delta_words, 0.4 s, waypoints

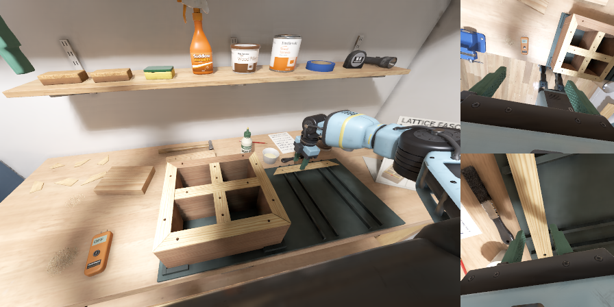R 327 503 527, -1 100 0, 20 1 -98, 47. L -336 39 219, 0 100 0, 98 0 20, 110. Base. Head -12 40. Camera 563, 0 64 77, 100 0 0

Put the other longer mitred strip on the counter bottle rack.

R left 1 down 24 near 1 cw 1 L right 0 B500500500
